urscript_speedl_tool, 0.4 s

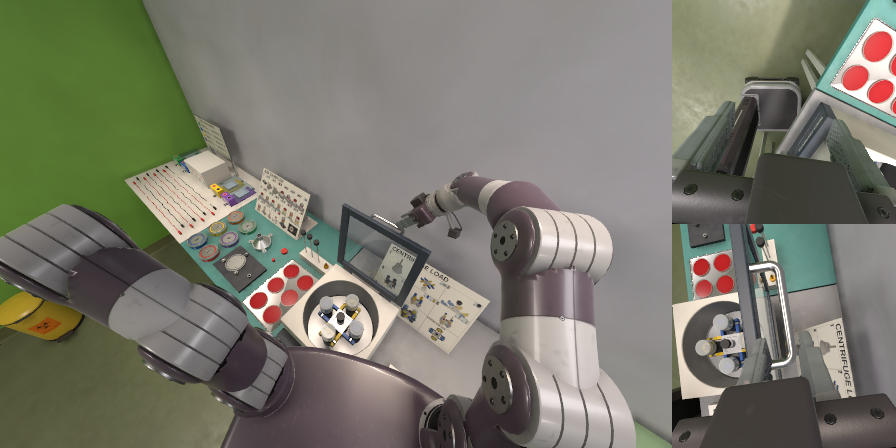R 213 512 489, -43 84 34, 64 2 77, 30. L -424 668 201, -1 100 0, 43 0 90, 94. Base. Camera 1849, 0 73 68, 100 0 0

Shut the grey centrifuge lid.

speedl(in_tool([0.005, 0.007, 0.007, -0.01, -0.01, 0.00]), a=5) # right
rq_move(174) # right
speedl(in_tool([0.000, -0.002, 0.000, 0.00, 0.00, 0.00]), a=5) # left
rq_move(0) # left
set_base([0.000, 0.000, 0.000])
